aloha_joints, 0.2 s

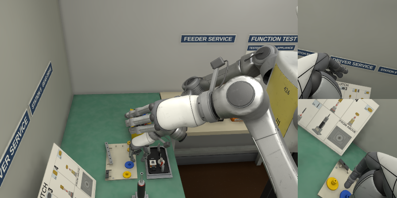R joints 44 30 -70 101 13 -73 75, 634 -34 889, 5 1 -100, 99 13 5, 12, tips 15 31 134, 17 71 135, 7 47 80, -11 43 71. L joints 45 75 -7 135 68 -79 105, 587 266 1394, 34 -66 -67, -90 -44 -3, 104, tips 9 10 133, 25 -112 135, 7 -113 135, -11 -113 131. Torso joints 833. Camera 600 762 1776, 0 -83 -56, -100 -2 4
[0.788, 1.304, -0.114, 2.352, 1.192, -1.382, 1.832, 1.00, 0.009, 0.010, 0.133, 0.025, -0.112, 0.135, 0.007, -0.113, 0.135, -0.011, -0.113, 0.131, 0.769, 0.519, -1.215, 1.763, 0.220, -1.275, 1.304, 0.12, 0.015, 0.031, 0.134, 0.017, 0.071, 0.135, 0.007, 0.047, 0.080, -0.011, 0.043, 0.071, 0.833]

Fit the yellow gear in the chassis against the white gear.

[0.789, 1.305, -0.114, 2.352, 1.193, -1.382, 1.832, 1.00, 0.009, 0.010, 0.133, 0.025, -0.112, 0.135, 0.007, -0.113, 0.135, -0.011, -0.113, 0.131, 0.827, 0.449, -1.222, 1.590, 0.249, -1.186, 1.287, 0.12, 0.016, 0.031, 0.134, 0.016, 0.070, 0.135, 0.007, 0.047, 0.080, -0.011, 0.043, 0.071, 0.833]
